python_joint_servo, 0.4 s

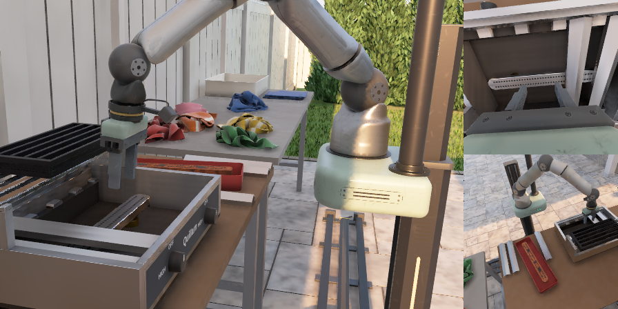R joints -37 44 8 82 -12 51 51, 509 408 145, 10 0 -100, 2 100 0, 58. Torso joints 574. Camera 111 1259 441, 20 -95 -26, -98 -21 3
arm.servo_j([-0.646, 0.772, 0.145, 1.425, -0.213, 0.890, 0.895])
arm.gripper.move(0.058)
torso.move(0.574)

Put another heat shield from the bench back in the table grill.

arm.servo_j([-0.536, 0.589, 0.140, 1.773, -0.205, 0.725, 0.818])
